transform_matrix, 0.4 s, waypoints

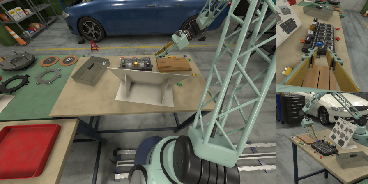R 788 -2 101, -2 78 -62, 100 2 0, 35. Camera 52 207 583, 58 -3 -82, -4 -100 0
matrix: -0.012 1.000 -0.019 0.788 0.625 0.022 0.781 -0.002 0.781 -0.003 -0.625 0.101; gripper: 0.035

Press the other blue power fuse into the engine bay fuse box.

matrix: -0.021 0.999 -0.032 0.818 0.621 0.038 0.783 -0.092 0.784 -0.003 -0.621 0.096; gripper: 0.042
